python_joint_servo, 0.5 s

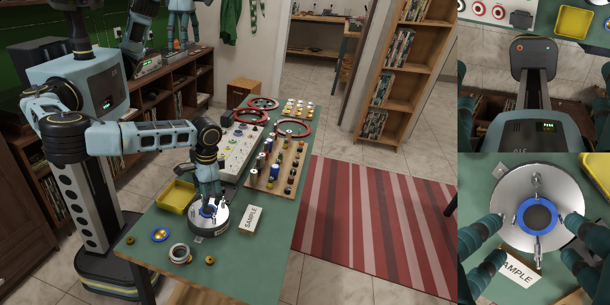R joints 99 44 -105 84 -83 82 95, 540 -244 128, 0 -1 -100, -56 83 0, 52, tips 19 -34 131, 19 34 131, -19 34 131, -19 -34 131. L joints 154 -6 -128 47 -18 111 -46, 412 0 510, 0 0 -100, 0 -100 0, 112, tips 19 66 131, 19 -66 131, -19 -66 131, -19 66 131. Torso joints 674. Base. Camera 703 -811 680, -14 82 -56, 98 19 3
right.servo_j([1.730, 0.768, -1.838, 1.465, -1.446, 1.435, 1.652])
right.gripper.move(0.052)
right.move_thumb(0.019, -0.034, 0.131)
right.move_index(0.019, 0.034, 0.131)
right.move_middle(-0.019, 0.034, 0.131)
right.move_ring(-0.019, -0.034, 0.131)
left.servo_j([2.684, -0.108, -2.226, 0.815, -0.321, 1.939, -0.805])
left.gripper.move(0.112)
left.move_thumb(0.019, 0.066, 0.131)
left.move_index(0.019, -0.066, 0.131)
left.move_middle(-0.019, -0.066, 0.131)
left.move_ring(-0.019, 0.066, 0.131)
torso.move(0.674)
base.move(0.000, 0.000, 0.000)

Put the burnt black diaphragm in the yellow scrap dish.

right.servo_j([1.706, 0.753, -1.839, 1.455, -1.452, 1.408, 1.635])
right.gripper.move(0.053)
right.move_index(0.019, 0.035, 0.131)
right.move_middle(-0.019, 0.035, 0.131)
